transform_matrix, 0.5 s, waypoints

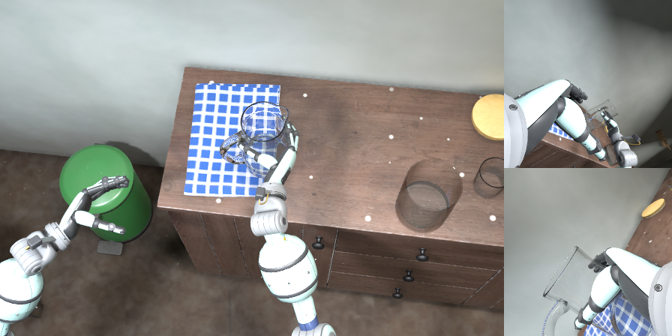R 762 -119 1025, 77 63 -8, 63 -77 -6, 96, tips 8 -10 123, 21 105 124, 3 105 125, -13 109 121. L 534 160 1072, 18 -98 -4, -98 -18 4, 96, tips 15 12 123, 21 -106 124, 4 -106 125, -13 -107 122. Camera 86 -266 2473, 37 10 -92, 14 -99 -5
right matrix: 0.096 0.630 0.771 0.762 0.004 -0.775 0.632 -0.119 0.995 -0.058 -0.077 1.025; gripper: 0.096; thumb: 0.008 -0.010 0.123; index: 0.021 0.105 0.124; middle: 0.003 0.105 0.125; ring: -0.013 0.109 0.121
left matrix: 0.051 -0.983 0.176 0.534 -0.036 -0.178 -0.983 0.160 0.998 0.044 -0.045 1.072; gripper: 0.096; thumb: 0.015 0.012 0.123; index: 0.021 -0.106 0.124; middle: 0.004 -0.106 0.125; ring: -0.013 -0.107 0.122

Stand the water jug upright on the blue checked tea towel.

right matrix: 0.097 0.646 0.757 0.816 0.005 -0.761 0.648 -0.035 0.995 -0.059 -0.077 0.985; gripper: 0.086; thumb: 0.013 0.029 0.126; index: 0.021 0.083 0.129; middle: 0.004 0.088 0.125; ring: -0.013 0.105 0.121
left matrix: 0.049 -0.983 0.175 0.533 -0.037 -0.176 -0.984 0.160 0.998 0.042 -0.045 1.072
